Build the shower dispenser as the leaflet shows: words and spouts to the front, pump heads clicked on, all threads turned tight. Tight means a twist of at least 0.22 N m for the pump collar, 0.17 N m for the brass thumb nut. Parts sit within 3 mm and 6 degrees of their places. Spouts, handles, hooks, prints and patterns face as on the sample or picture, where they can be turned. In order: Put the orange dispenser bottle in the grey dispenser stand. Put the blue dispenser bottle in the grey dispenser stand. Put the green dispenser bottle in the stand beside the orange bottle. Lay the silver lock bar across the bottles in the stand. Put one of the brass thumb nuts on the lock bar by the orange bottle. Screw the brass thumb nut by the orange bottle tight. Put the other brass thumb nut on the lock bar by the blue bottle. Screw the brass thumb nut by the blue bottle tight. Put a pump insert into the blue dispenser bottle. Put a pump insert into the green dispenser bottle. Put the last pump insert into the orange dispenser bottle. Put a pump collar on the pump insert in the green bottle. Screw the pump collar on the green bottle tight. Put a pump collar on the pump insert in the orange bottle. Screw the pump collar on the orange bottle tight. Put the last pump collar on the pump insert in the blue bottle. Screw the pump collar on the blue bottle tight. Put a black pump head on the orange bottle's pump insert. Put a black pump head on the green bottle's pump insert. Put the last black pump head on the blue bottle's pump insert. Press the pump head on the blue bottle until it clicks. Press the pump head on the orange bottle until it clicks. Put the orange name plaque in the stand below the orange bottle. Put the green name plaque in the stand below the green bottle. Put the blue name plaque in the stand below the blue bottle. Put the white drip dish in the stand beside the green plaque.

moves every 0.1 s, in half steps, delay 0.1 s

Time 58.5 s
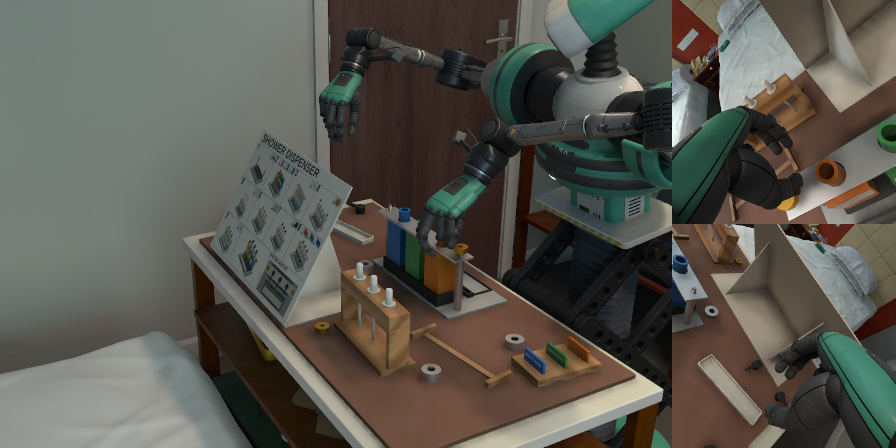C523 R501642706500600500446500416037t515521624i524573625m506573625r490540567l479539560e573622777 L546663601500600500589500545033t519474624i524426625m506426625r490460566l478461559e624590550

L523500467t495508500
L506502460t491505500e531504486
L486502463t491500499e513500496
L468500472t493497499
L458498494500500500500t496494499
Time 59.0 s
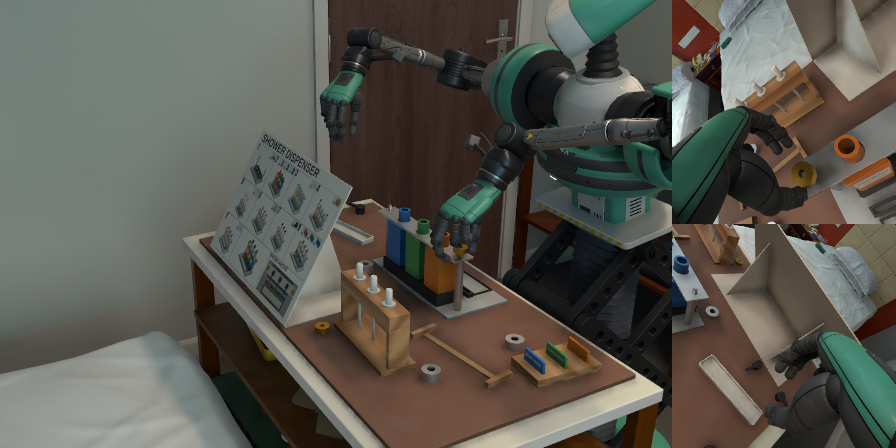C523 R502641706500600500446500416037t515521624i524573625m506573625r490540567l479539560e573623777 L548664593500600500589500545046t514487624i524426625m506426625r490460566l478461559e629590547

L461500515t500493500
L479500532t503493500
L499500544t506496501
L521500539t507501501
L537502524t506505501
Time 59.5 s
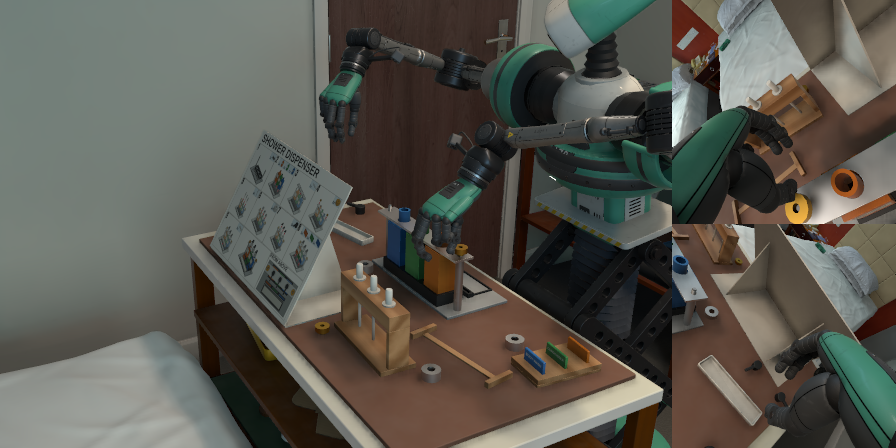C523 R501642706500600500446500416037t515521624i524573625m506573625r490540567l479539560e573622777 L542663599500600500589500545033t512474623i524426625m506426625r490460566l478461559e622590551

L543502503t503508501e522498491
L539502483t499509501e533500485
L525502467t496509501e538504481
L507502458t493506500e534506483
L485502461t492500500
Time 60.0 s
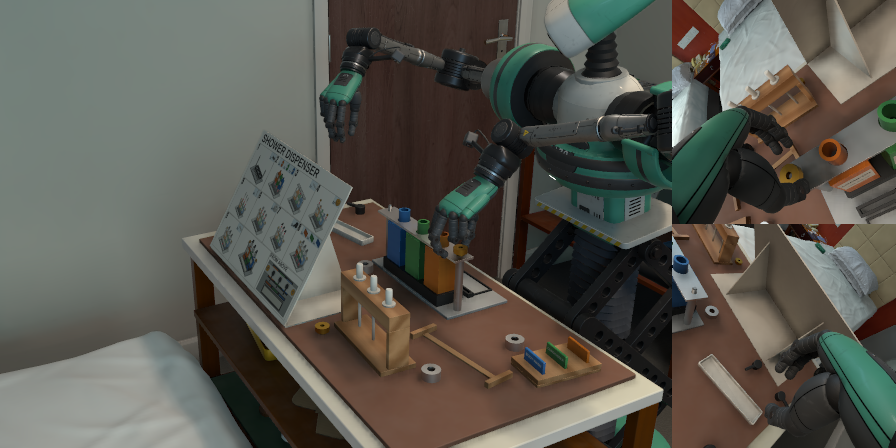C523 R502641706500600500446500416037t515521624i524573625m506573625r490540567l479539560e573623777 L550663597500600500589500545045t520486625i524426625m506426625r490460566l478461559e630590547

L470502472t494496500
L460502494t496493500
L461500517t499492500
L477500535t503492500
L499500544t507495500
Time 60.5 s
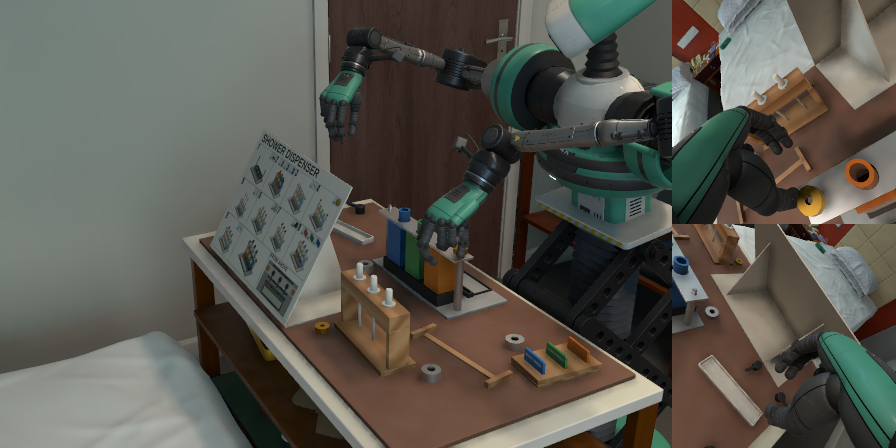C523 R502641705500600500446500416037t515521624i524573625m506573625r490540567l479539560e573623777 L542664594500600500589500545040t508480624i524426625m506426625r490460566l478461559e624590550

L523500539t507500500e490488509
L539502523t506504500
L542502501t503507501
L539502485t499509501
L532502490t496508501
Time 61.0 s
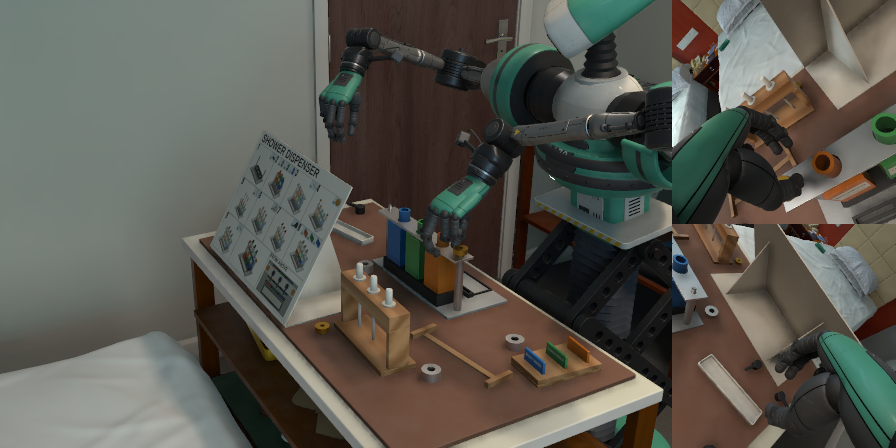C523 R501642706500600500446500416037t515521624i524573625m506573625r490540567l479539560e573623777 L548664600500600500589500545036t522476624i524426625m506426625r490460566l478461559e626589549

L525502498t493506500
L513500502t496501500
Lt498499500
Lt499498500
Lt500498500
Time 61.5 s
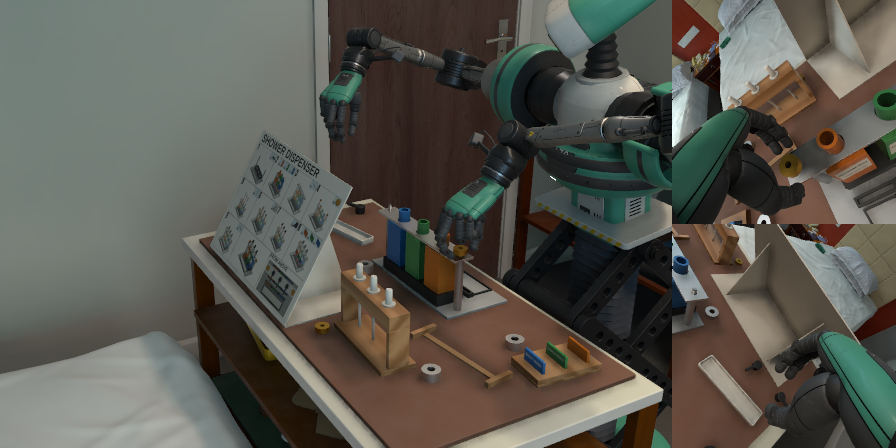C523 R502641706500600500446500416037t515521624i524573625m506573625r490540567l479539560e573623777 L552664600500600500589500545041t515482624i524426625m506426625r490460566l478461559e628590548

L497500499
L492500494
L486500490
L489500478
L493500466e520502491
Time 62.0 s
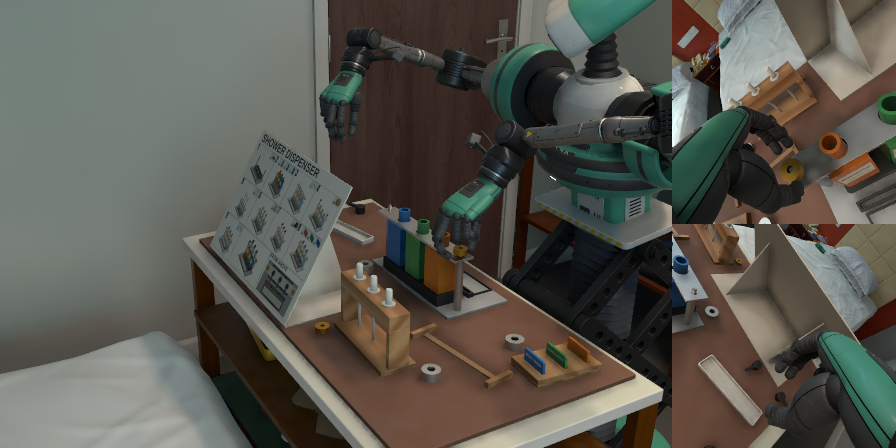C523 R502641706500600500446500416037t515521624i524573625m506573625r490540567l479539560e573623777 L550664598500600500589500545042t515483625i524426625m506426625r490460566l478461559e628590548

L483500466
L469500474t499494500
L458500494t500493499
L459500515t502492499
L477500535t504495500
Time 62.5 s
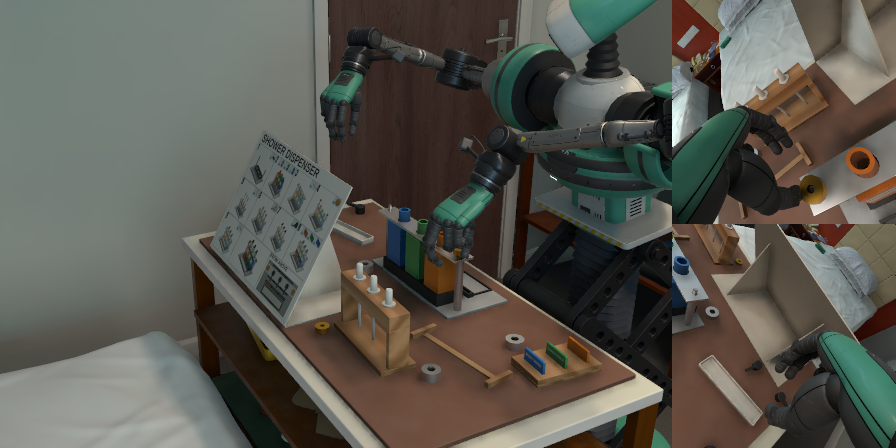C523 R502641705500600500446500416037t515521624i524573625m506573625r490540567l479539560e573623777 L544664593500600500589500545040t511481624i524426625m506426625r490460566l478461559e625591549

L499500544
L522500535t503501501e490488509
L536502520t502504501
L538500500t500505500
L536500487t498507500
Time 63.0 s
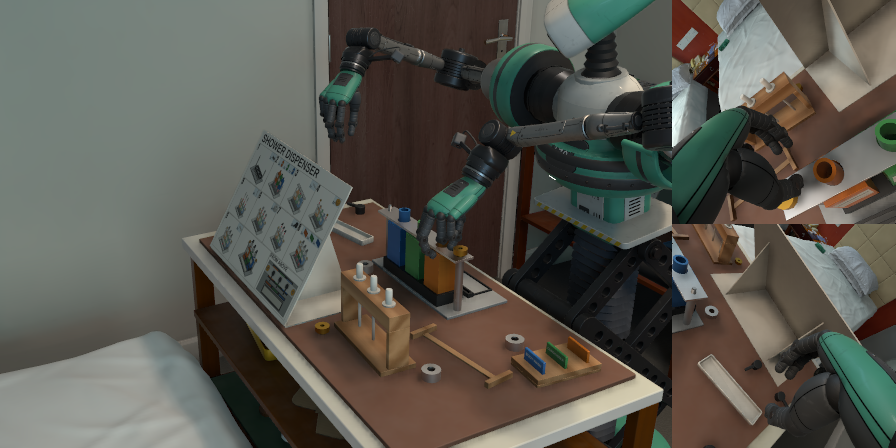C523 R501642706500600500446500416037t515521624i524573625m506573625r490540567l479539560e573623777 L546664601500600500589500545034t519475624i524426625m506426625r490460566l478461559e624589550

L530500488t495507500
L524500496t493505500
Lt495502500
L503500501t499499500
hold
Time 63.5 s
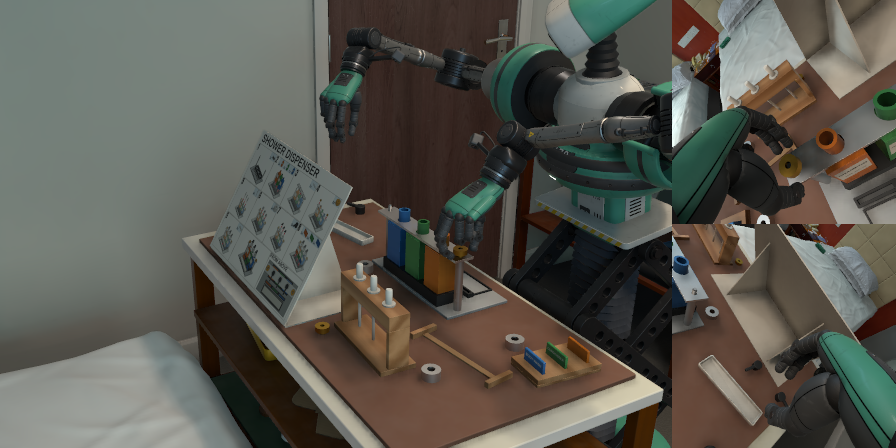C523 R502641706500600500446500416037t515521624i524573625m506573625r490540567l479539560e573623777 L552664600500600500589500545042t514483624i524426625m506426625r490460566l478461559e628590548

hold
L492500496
L486500490
L489500478
L494500468
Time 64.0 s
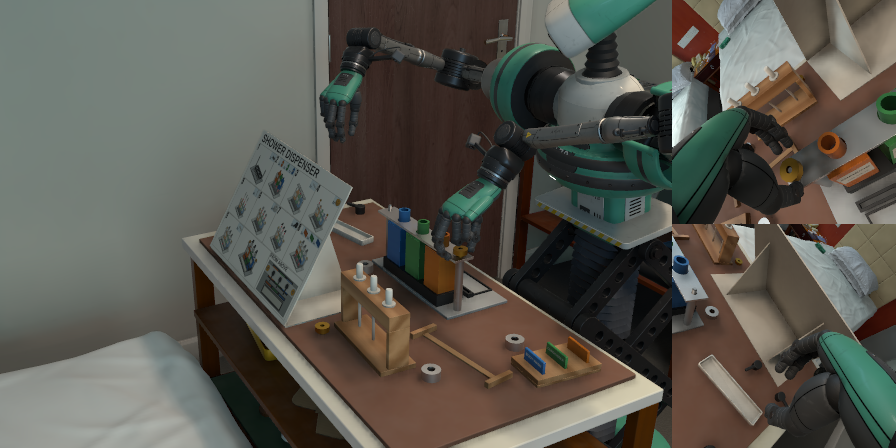C523 R502641706500600500446500416037t515521624i524573625m506573625r490540567l479539560e573623777 L550665598500600500589500545042t515483624i524426625m506426625r490460566l478461559e628590548

L485500465t499496500e511502496
L470500472
L460500494t500493500
L457500516t503492500
L464498539t505493500
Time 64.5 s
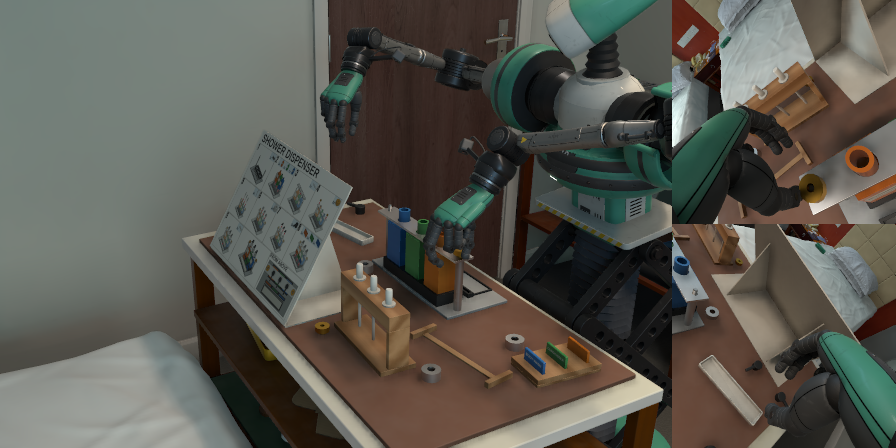C523 R502641705500600500446500416037t515521624i524573625m506573625r490540567l479539560e573623777 L544665593501600500589499545041t511482624i524426625m506426625r490460566l478461559e625591549

L484498555
L518500551t503501500e476488518
L546500533t500503500e503490503
L555498501t499504500e531496486
L551500475500494500500t499501500i500502500m500502500e543502478
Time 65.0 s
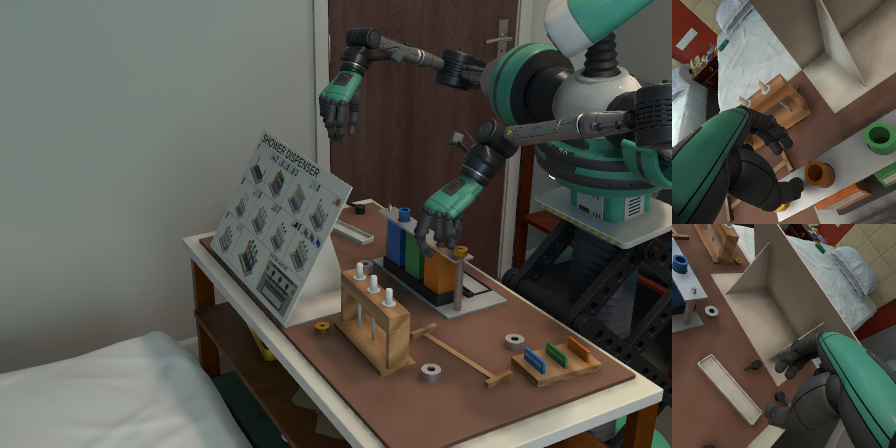C523 R501641706500600500446500416037t515521624i524573625m506573625r490540567l479539560e573622777 L547665603500600500589500545038t516479624i524426625m506426625r490460566l478461559e623589551

L531500478500468500500t500495500m500501500e508496498
L510500493501440497500t500499500m500501500e460488525
L498500501499426498500e436486542
L497498503499422498500
L501498504500422500500
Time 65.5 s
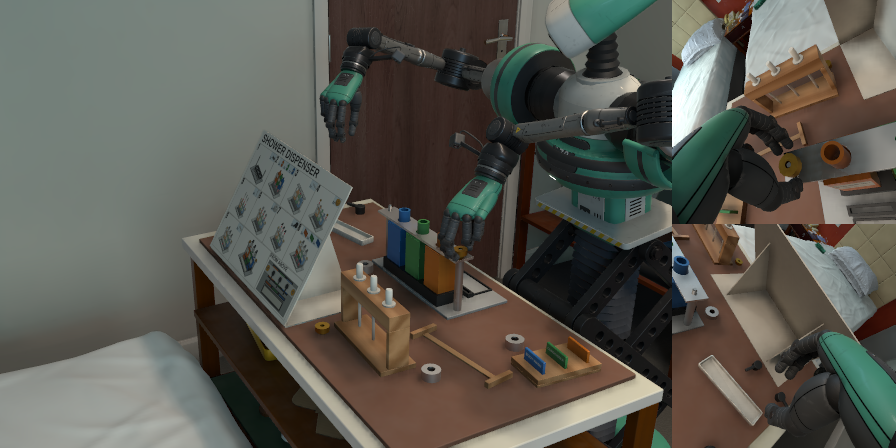C523 R501641706500600500446500416037t515521624i524573625m506573625r490540567l479539560e573623777 L552665600500600500561500579036t515478624i524428625m506427625r490460566l478461559e615587556

L504498505500428500500t500497500i500503500m500502500e445500545
L503500503499454498500t500495500i500505500m500504500
L501500502i500505500m500504500
Lt500496500i500505500m500504500
L500500500500506500500t500496500i500505500m500504500
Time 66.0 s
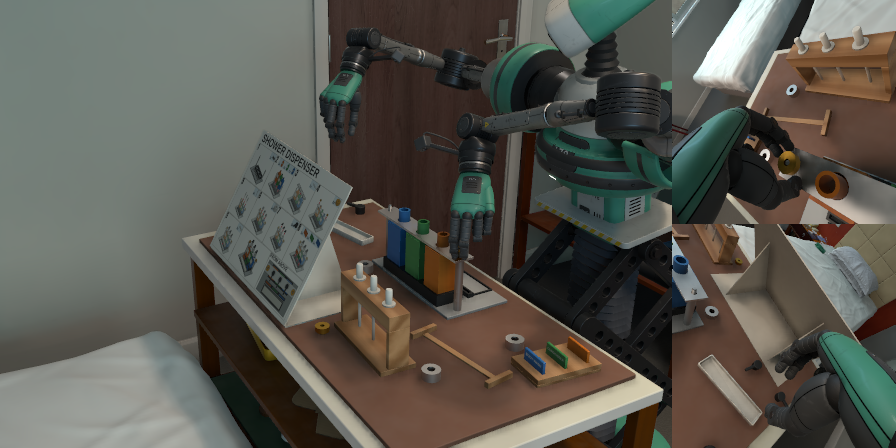C523 R501642706500600500446500416037t515521624i524573625m506573625r490540567l479539560e573622777 L553665600501600500522500598027t515474624i524433626m506431625r490460566l478461559e607587562

L500500500500528500500t499496500i500503500m500504501
L502500499500554500500t499496500i500500499m500504501
L502500499500566500500t500494499i499505499m500502499
L502500499501568502500t502480493i498512497m500508496r500500498l501499498e554498464
L502500499501566502500t503468486i498519494m499514493r500500497
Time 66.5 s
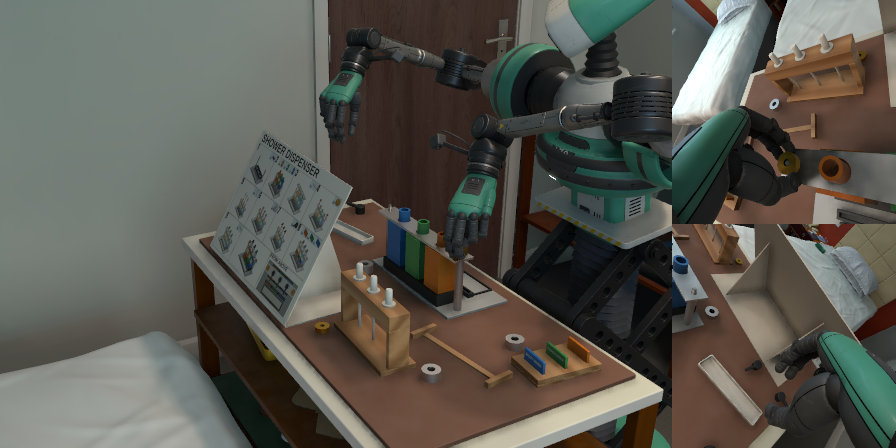C523 R502641706500600500446500416037t515521624i524573625m506573625r490540567l479539560e573622777 L553665600501600500558499581021t515470625i524435625m506435625r490460566l478461559e617587555

L502500499500566500500t503470487i498517494r500500497l501499497
L502500499500566500500t502474489i498516494m500512494r500500497
L501500497500562500500t502471487i497517494m500514494r500500497l500500498e559516468
L501498497500540500500t503467485i497519493m500516493r500500497l500500498
Lt503465484i496519493r500500497l500500498
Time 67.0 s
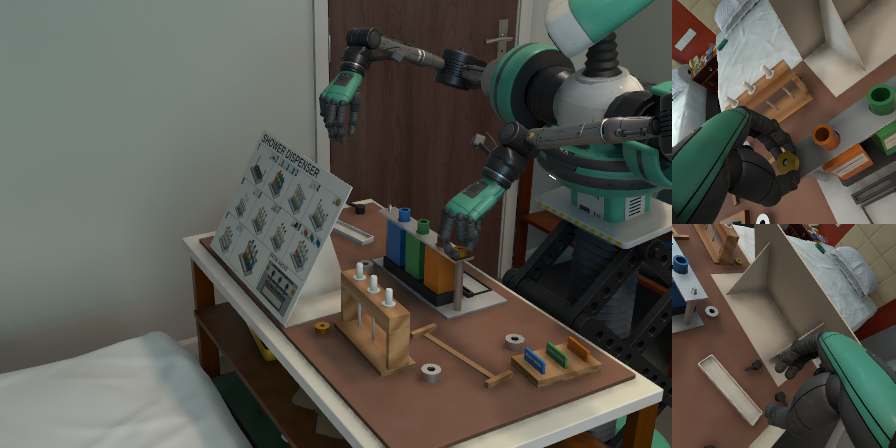C523 R502642706500600500446500416037t515521624i524573625m506573625r490540567l479539560e573623777 L553665600501600500594500535017t516469624i525437625m506435624r490460561l479460555e631591547

Lm499517492l500499498
Lr500499497l500499498
hold
hold
L501500497500530500500r499499499l500499499
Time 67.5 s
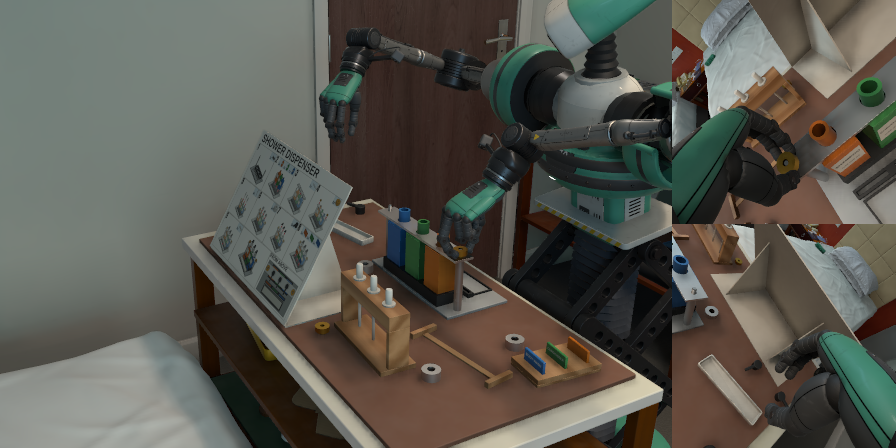C523 R501641706500600500446500416037t515521624i524573625m506573625r490540567l479539560e573623777 L553665600501600500595500532017t516468624i524436625m505436624r490459557l479459552e631591547

L501500497500562500500
L501500496502574499500e549518482
L501500497502574499500t502466483r500499499
L501500497500574500500i497521492m501515493
L500500500500570500500
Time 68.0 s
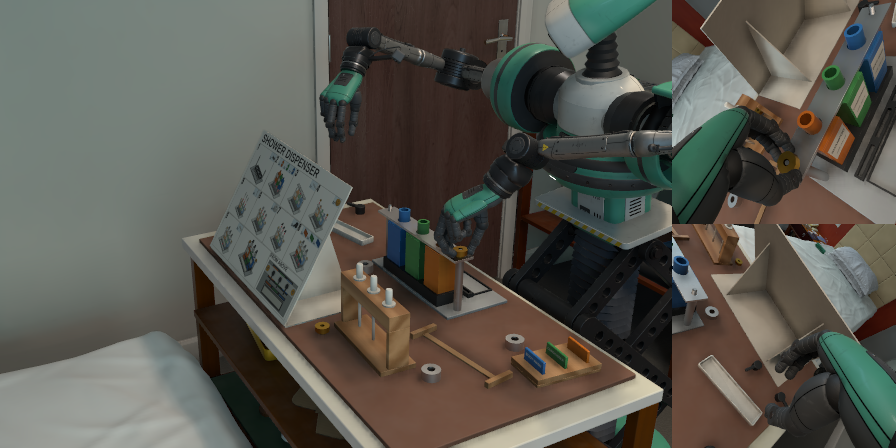C523 R502641706500600500446500416037t515521624i524573625m506573625r490540567l479539560e573622777 L553665600501600500597499476017t518468624i523435626m505438624r490458556l478458551e642595542

L501500502501544502500t498467484i498523491m500513494
hold
L504498505500504500500t493467484m500510495
hold
Lt493467484
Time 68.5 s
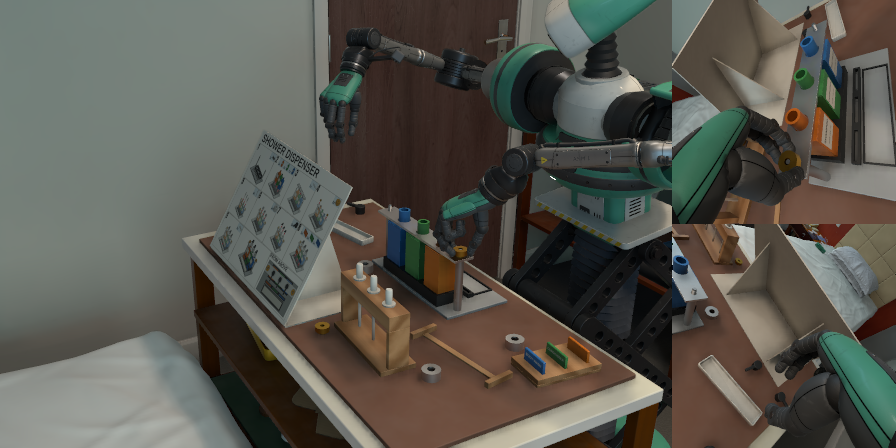C523 R502641706500600500446500416037t515521624i524573625m506573625r490540567l479539560e573623777 L553665599500600500588500452016t522467623i524435626m505439624r490457556l478458551e643598541

Lt495475489i497517494m500509496
Lt497491498i499506499m500503499
Lt500501500i500499500m500499500
Lt500501500i500499500
Lt500501500i500499500m500498500
Lt499502500i500498500m500498500
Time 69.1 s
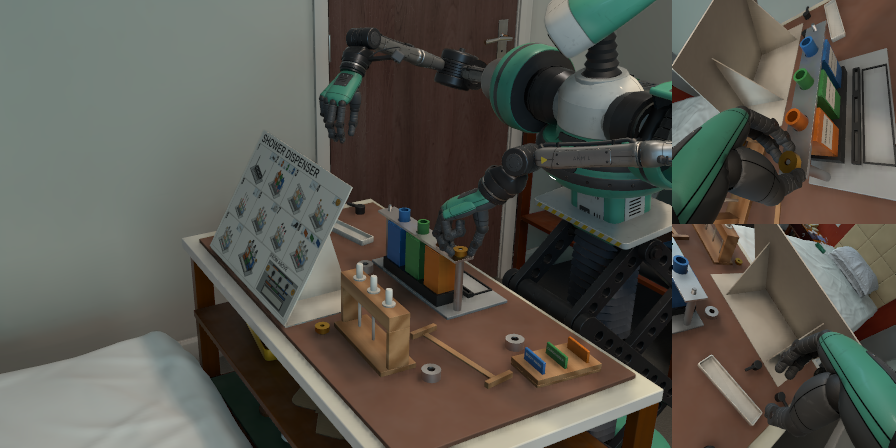C523 R501641706500600500446500416037t515521624i524573625m506573625r490540567l479539560e573623777 L553665599500600500588500452020t523470624i524432626m505437624r490457556l478458551e643598541

Lt498506500i500495499m500493500r500501501l500501501
Lt495509500i499494499m501489501r500503503l500500503
Lt495507500i499497500m502488501r500502506l501502505
Lt495503500m501495501l500501503
Li500501500m501501500r500500503l501502504
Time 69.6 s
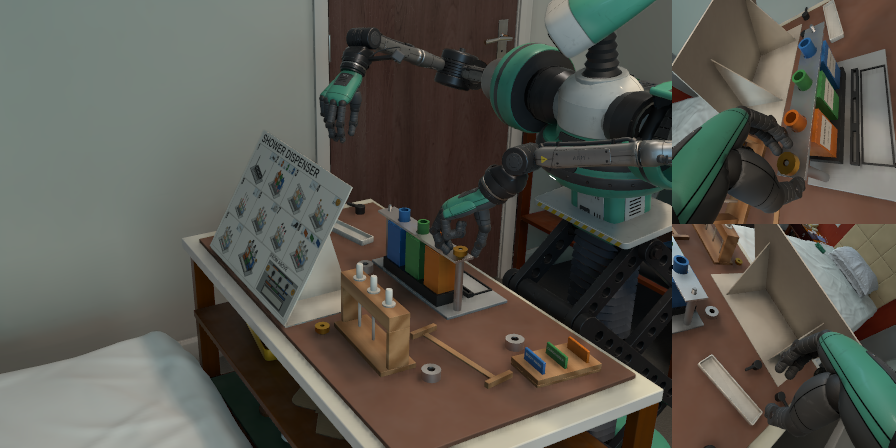C523 R502641706500600500446500416037t515521624i524573625m506573625r490540567l479539560e573623777 L553665600500600500588500452038t517478624i524427626m506425625r490460561l478460556e642597542

Lr500500502
Lm500502500r500500502l501501503
Lr500500502
L500498500t499498500i500503500m500502500r500500503
Lt499496500i500505500m500505500r500500502l500500501
L500500500i500505500
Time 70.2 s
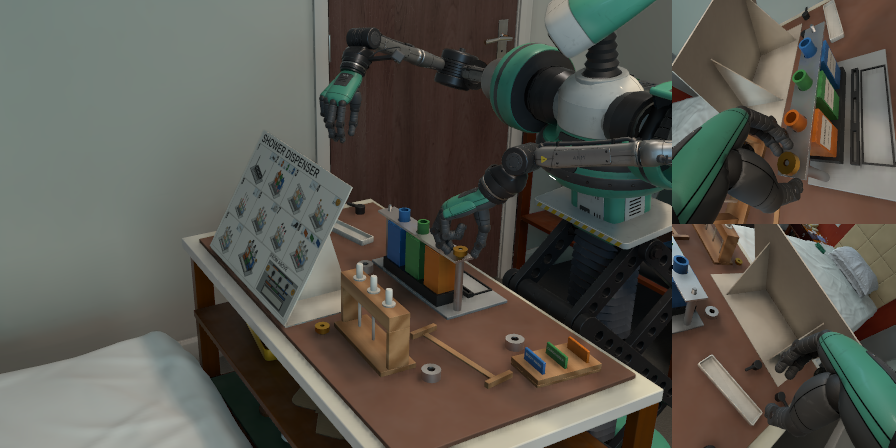C523 R502641706500600500446500416037t515521624i524573625m506573625r490540567l479539560e573623777 L553665600500600500588500452032t515477624i524430625m506430625r490460566l479461559e642597542

Lt500497500i500505500m500505500
Lt500497500i500505500m500505500
Lt500497500i500505500m500505500
Lt500497500i500500499m500499500
Lt500497501i500499500
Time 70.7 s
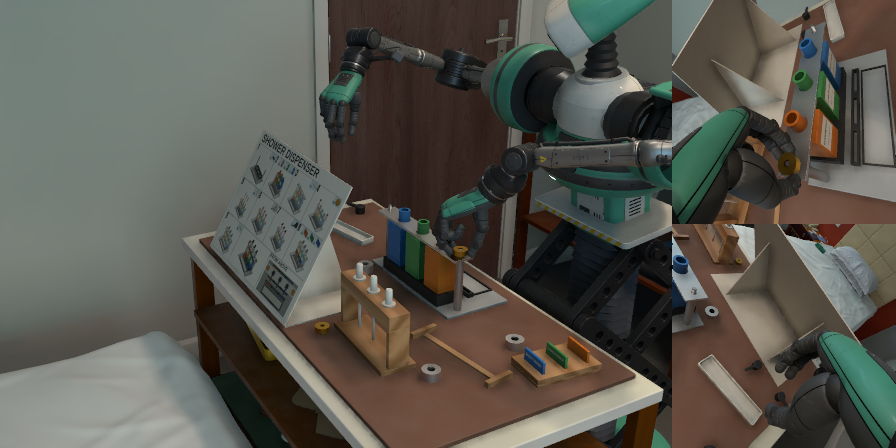C523 R501642706500600500446500416037t515521624i524573625m506573625r490540567l479539560e573623777 L553665600500600500588500452022t515472624i524435626m506434626r490460566l479461560e642597542

L502500499500504500500t500496501
L500500500500520500500t500495500
L500500500500538500500t501493498i499504499m500504499
L499500498502546499500t502479492i498512496m500511496r500499498l500499498
L497500499502548499500t503466485i497518494m499517493r500500497l501500497e485516499
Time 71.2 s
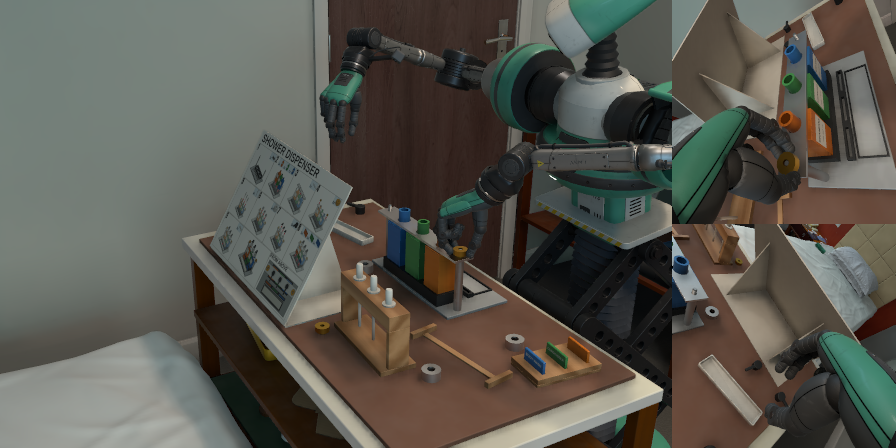C523 R502641706500600500446500416037t515521624i524573625m506573625r490540567l479539560e573623777 L553665600500600500574500433019t517468624i524435625m506434625r490460566l479461559e641601541

L498500501500548500500t502464482i497519493m499518492r500500497l501500497
L498498501498548501500t500464482i498520493r500500497l501499497
L498498501500548500500r500500497l501500497
L500498500500546500500t496465482r500500497l500500498
L501498502500530500500t494465482r500500497l500500498
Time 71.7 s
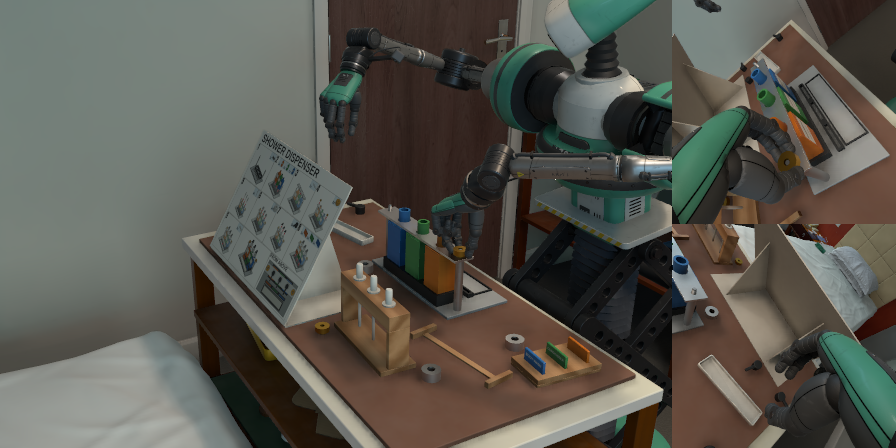C523 R501641706500600500446500416037t515521624i524573625m506573625r490540567l479539560e573623777 L552665599500600500539500408015t523467624i524435625m505438624r490460561l479461555e634605542

hold
Lt492465483m500514494r500499497l500499498
hold
Lt497474489i497516495m500510495
Lt497491497i499505498m501504498r500500501l500500501
Lt500501500i500499500m500499500
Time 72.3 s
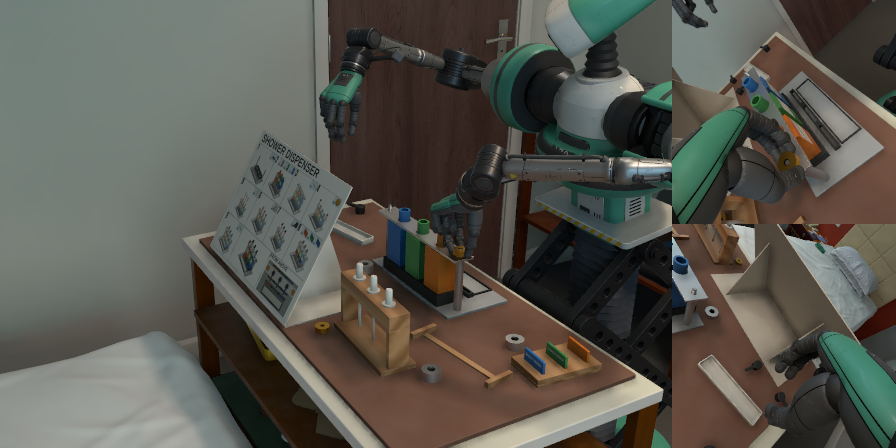C523 R501641706500600500446500416037t515521624i524573625m506573625r490540567l479539560e573623777 L552665599500600500535500406016t524467624i524435625m505438624r490459557l479459552e633605542

Li501499500m500498500r500501501l500501501
Lt499501500i501498500m500498500
Lt499501500i500498500m500497500
Lt498506500i500495500m500494500r500500501l501500501
Lt494511500i500494500m501490500r500500503l500500503
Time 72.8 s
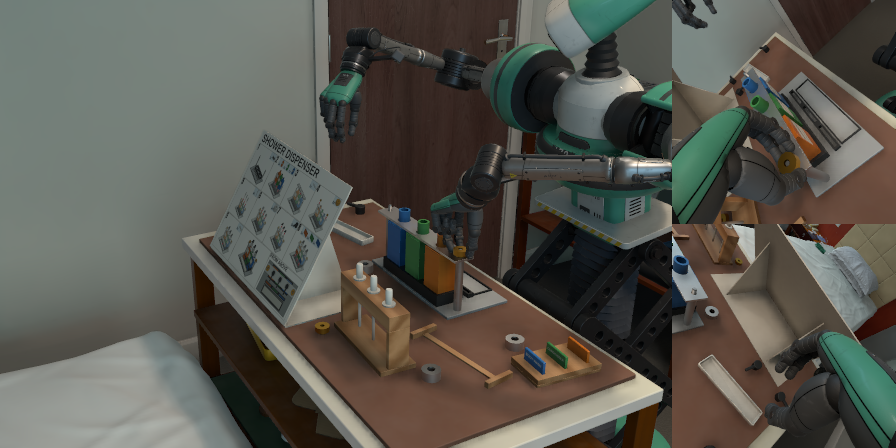C523 R502641706500600500446500416037t515521624i524573625m506573625r490540567l479539560e573622777 L553665600500600500534500406024t523471624i524431626m505433624r490460559l478460553e633605542

Lt493508500i500497500m501493501r500500503l500500503
Li499499500m501498501l500500503
Lt497500500m501499501r500500502l500500503
Lt498500500r500500502
L500500500500496500500m501499500r500500502
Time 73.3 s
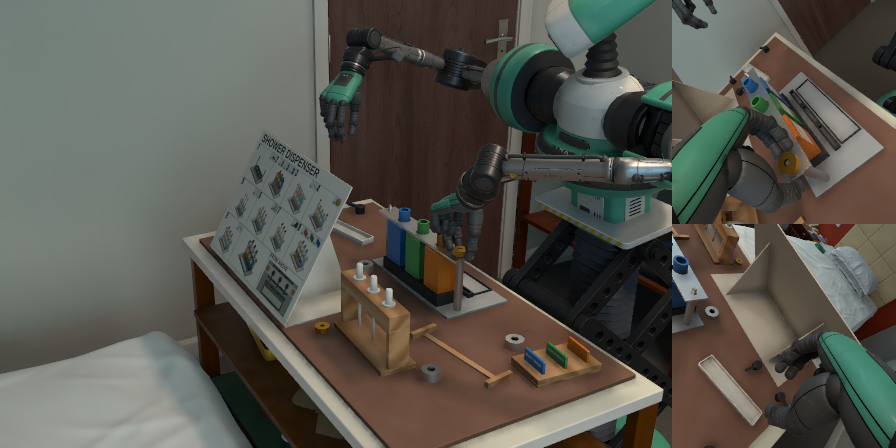C523 R502641706500600500446500416037t515521624i524573625m506573625r490540567l479539560e573623777 L553665600500600500534500406036t516479624i524428625m506429625r490460563l478461558e633605542

L499500503500474500500m501498500r500500502l501500501e516486497
L499500504500450500500
L503498501498440501500r500500502
L504496499500442500500t500497500i500503500m500502500
L504498499500462500500t500495500i500505500m499505500e519482500
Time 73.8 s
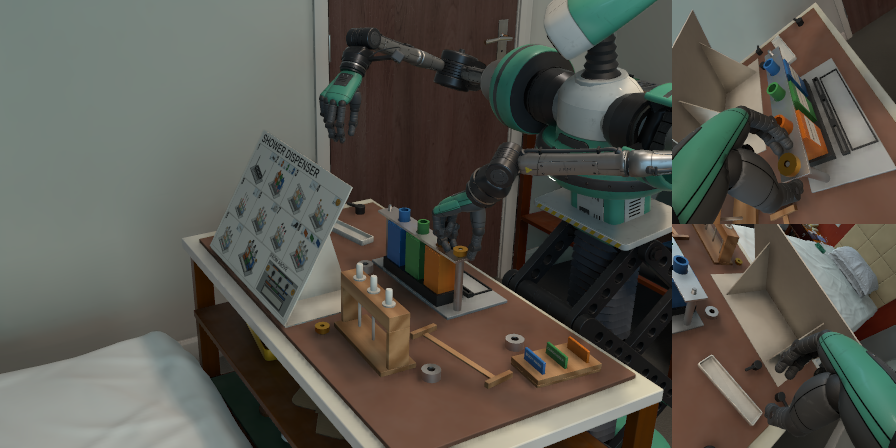C523 R502641706500600500446500416037t515521624i524573625m506573625r490540567l479539560e573623777 L553665600500600500569500428036t515478624i523428626m507427625r491460566l479461559e640601541

Li500505500
L499502498t500496500i500505500m500505500
Lt500496500i500505500m500505500
Li500506500m500505500
Lt499496500i500501500m500499500
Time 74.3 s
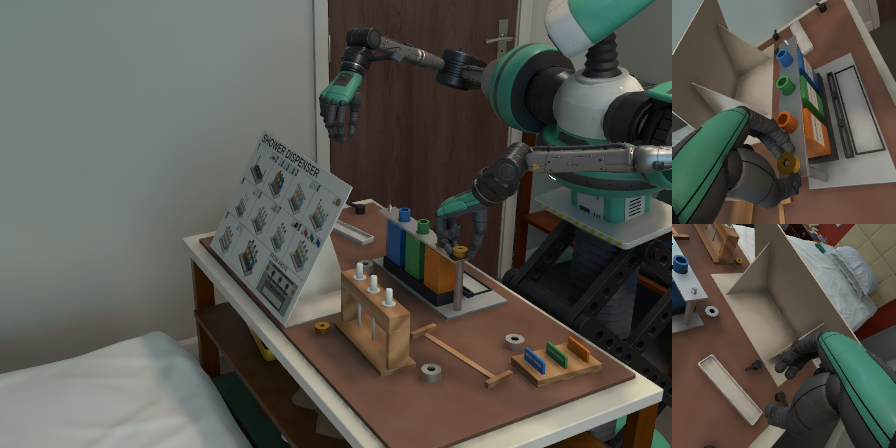C523 R501642706500600500446500416037t515521624i524573625m506573625r490540567l479539560e573623777 L553665600500600500573500432022t516472624i524435626m506434626r491460566l479461559e641600541

Lt499499500
L502500499500504500500t501487496i499509497m500508497r500499499l500500499
L500500500500522500500t503474490i498517494m499515494r500500497l500500497
L499500498500542500500t504469487i497519493m499517493
L499498498500550500500m499516493r500500497l501500498e475516502
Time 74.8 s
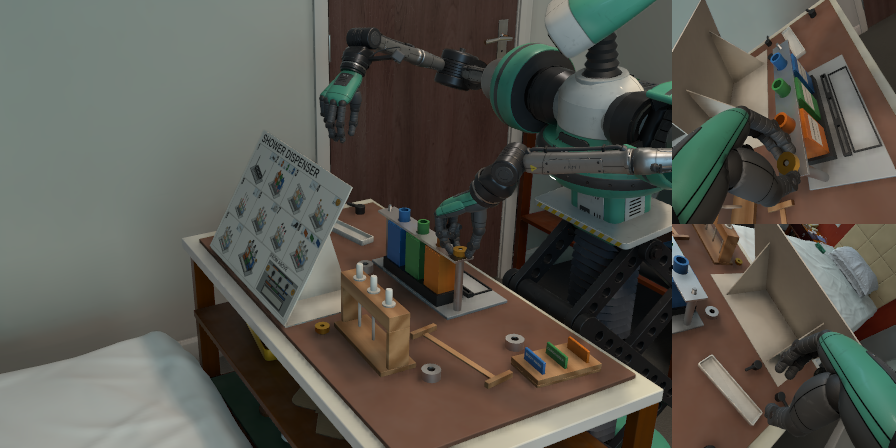C523 R502641706500600500446500416037t515521624i524573625m506573625r490540567l479539560e573623777 L553665600500600500562500421017t518469624i524437625m506436625r491460563l479460557e639602541

L500498500500552500500t501468486i497520493m500516493r500500497l501499498
L500498500500552500500t499466484i497522492m500516493l500499498
L502498499502554499500t496466483r499500497l500500498
L503498501500554500500t493466484i497523491l500500498e459510511
L503498501500550500500r500499497l500499498
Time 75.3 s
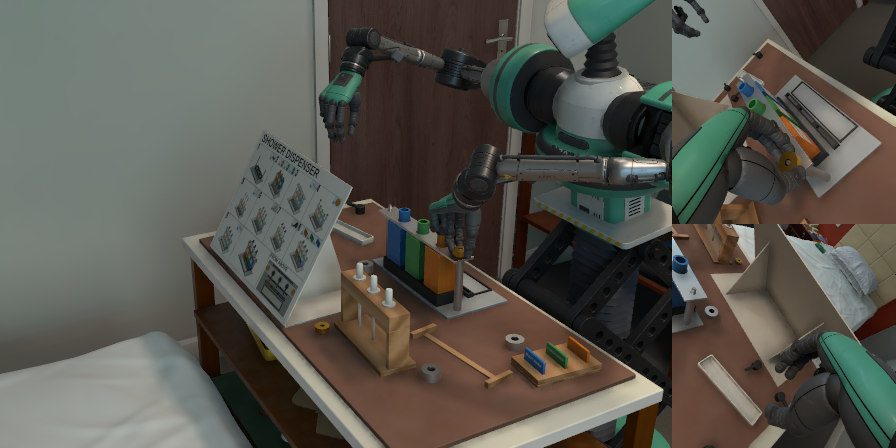C523 R501642706500600500446500416037t515521624i524573625m506573625r490540567l479539560e573623777 L552665600500600500518500402015t525468623i523436626m506439624r490460559l479460554e629606543

L504498501500532500500t490467484m499513494l500499498
hold
L504498499t488466483i495522491r500499499l500499498
Lt487467484
Lt494475489i496516494m501510495
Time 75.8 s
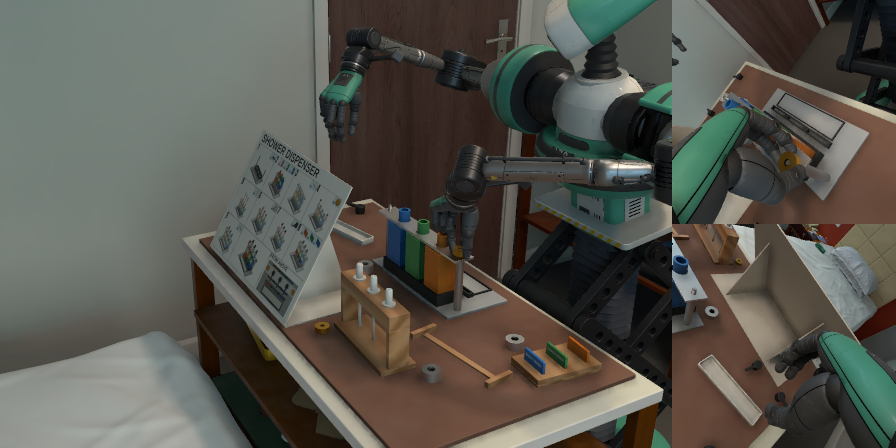C523 R502641706500600500446500416037t515521624i524573625m506573625r490540567l479539560e573623777 L552665600500600500505500400014t525467623i525437626m504440624r490459557l478458551e626607544

Lt496491497i499506498m501504498l500501501
Lt500501500i501500500m500499500r500501501
Li501500500
Lt499501500i500499500m500498500
Lt499502500i500499500m500497500
Lt497506500i499495499m500493500r500500501l501500501
Lt492510501i498493499m501489500r500500503l500500503
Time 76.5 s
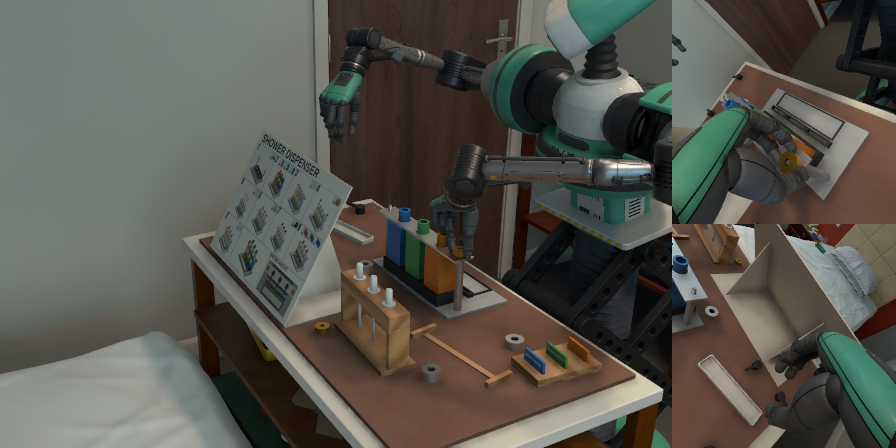C523 R501642706500600500446500416037t515521624i524573625m506573625r490540567l479539560e573623777 L552665599500600500504500400020t526470623i526433626m504437624r491460558l478459552e626607544

Lt492507501i498495500m502491501r500501504l500501503
Lt493504501i499498500m502496501l501503503
L500494500r499499504l501502503
L497470499499496498500t498500500r499499504l501501503e504484501
Re503496501 L488446495499488498500m500501500e501472504
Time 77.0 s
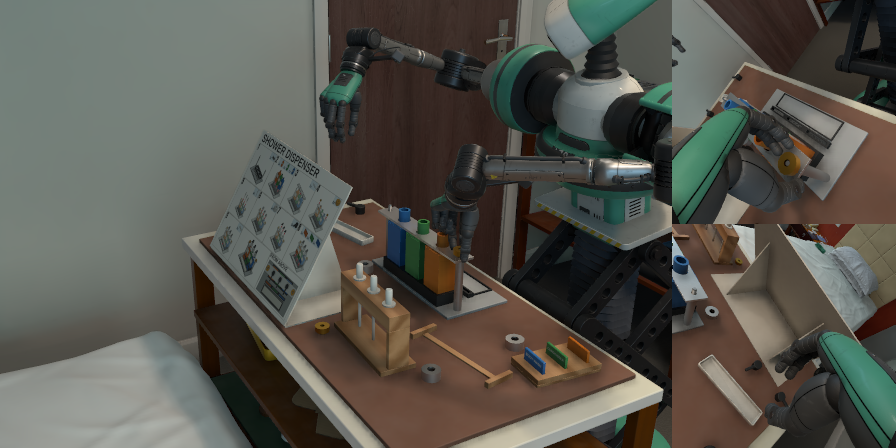C523 R502642706500600500446500416037t515521624i524573625m506573625r490540567l479539560e573623777 L552664599500600500504500400036t516479625i524428625m506427625r490460563l479462557e626605544

L456448487501476497500t499500500i499500500r500500502l500500502e487476511
L421464477501464497500t499500500e466482519
L405480472503458497500e455492523
L400480471501458497500l500499501e450496527
L402484468501460497500e447496532
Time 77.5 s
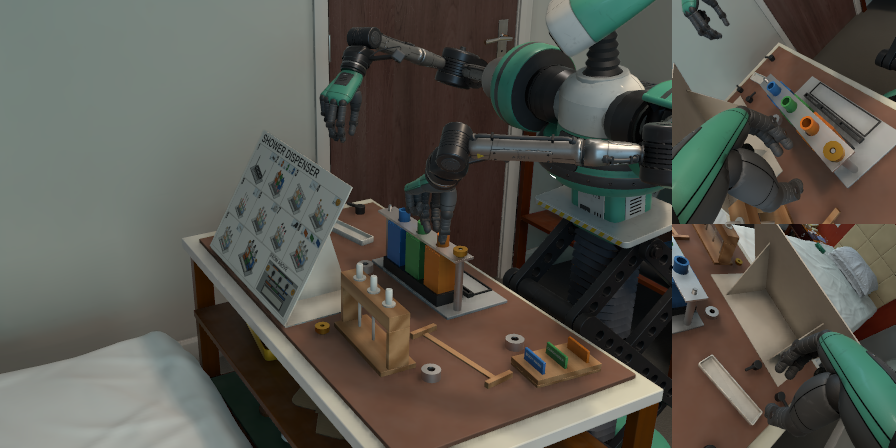C523 R502642706500600500446500416037t515521624i524573625m506573625r490540567l479539560e573623777 L535653594503600502533501405035t515478624i523428625m506428625r490460566l479462559e617601549

L402482468501460497500e447492538
L402486470501458497500e443496544
L404502470501456497500e441508546
L402518468501456497500e439516553
L402530470499456498500
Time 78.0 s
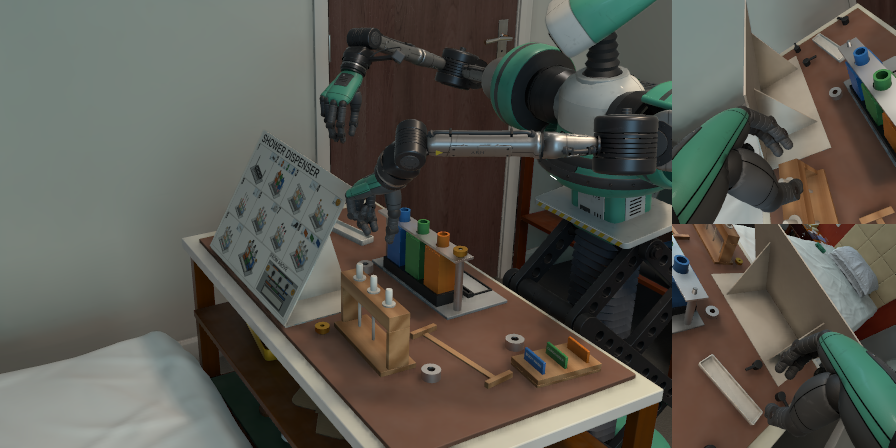C523 R502641706500600500446500416037t515521624i524573625m506573625r490540567l479539560e573622777 L509651586506600506566501425035t515478624i523428625m506428625r490460566l479461560e601602562

L412548474499456498500
L423562476501456497500
L443580480500456500500
L462592487499458498500
L480586492499466498500
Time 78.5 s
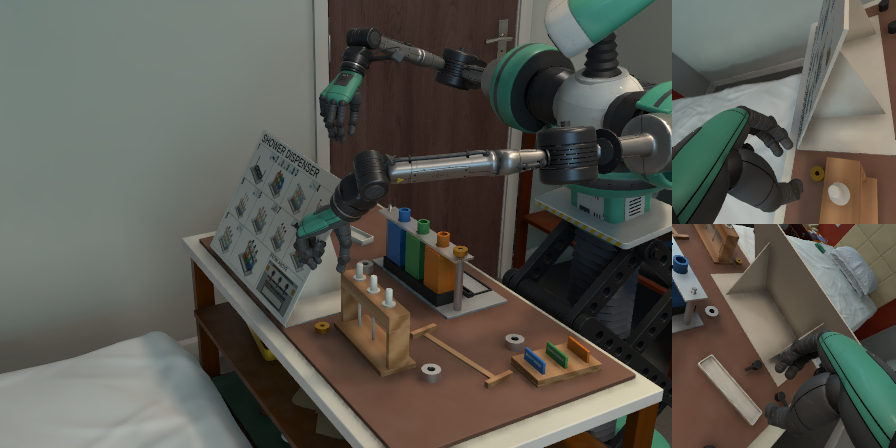C523 R501642706500600500446500416037t515521624i524573625m506573625r490540567l479539560e573622777 L489667580506599509590499457035t515478624i523428625m506428625r490460566l479461560e589614576

L495570497500476500500
L500540500
Le502496499
L500500500
hold
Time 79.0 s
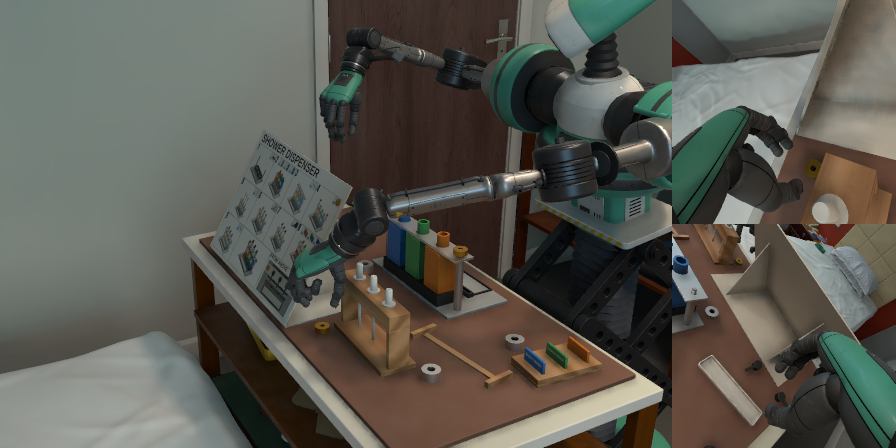C523 R502641706500600500446500416037t515521624i524573625m506573625r490540567l479539560e573622777 L487679579505599510595498470035t515478624i523428625m506428625r490460566l479461560e589617575

hold
hold
hold
L501522504500498500500
L502546506
L502554508
